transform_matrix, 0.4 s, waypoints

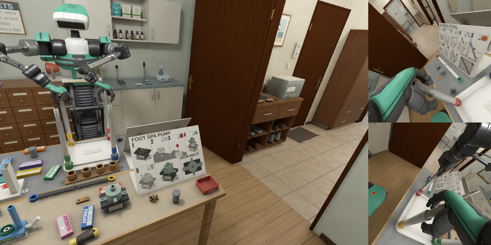R 484 -135 319, 0 0 -100, 10 99 0, 41, tips 15 19 124, 24 74 126, 6 75 125, -10 40 66, -22 39 59. L 498 107 320, 1 0 -100, -12 -99 0, 40, tips 15 -19 124, 24 -74 125, 6 -75 125, -10 -40 66, -21 -39 60. Base. Camera 1743 -40 772, -77 47 -44, 48 87 8
right matrix: -0.995 0.103 -0.004 0.484 0.103 0.995 0.000 -0.135 0.004 -0.001 -1.000 0.319; gripper: 0.041; thumb: 0.015 0.019 0.124; index: 0.024 0.074 0.126; middle: 0.006 0.075 0.125; ring: -0.010 0.040 0.066; little: -0.022 0.039 0.059
left matrix: 0.993 -0.121 0.005 0.498 -0.121 -0.993 0.000 0.107 0.005 -0.001 -1.000 0.320; gripper: 0.040; thumb: 0.015 -0.019 0.124; index: 0.024 -0.074 0.125; middle: 0.006 -0.075 0.125; ring: -0.010 -0.040 0.066; little: -0.021 -0.039 0.060
base: 0.000 0.000 0.000

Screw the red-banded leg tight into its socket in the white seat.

right matrix: -0.994 0.105 -0.005 0.486 0.105 0.994 -0.001 -0.136 0.004 -0.001 -1.000 0.318; thumb: 0.015 0.018 0.124; index: 0.024 0.075 0.125; middle: 0.006 0.076 0.125; ring: -0.010 0.041 0.066; little: -0.022 0.039 0.060
left matrix: 0.992 -0.123 0.004 0.499 -0.123 -0.992 0.001 0.108 0.004 -0.001 -1.000 0.320; thumb: 0.015 -0.020 0.124; middle: 0.007 -0.075 0.125; little: -0.022 -0.039 0.060
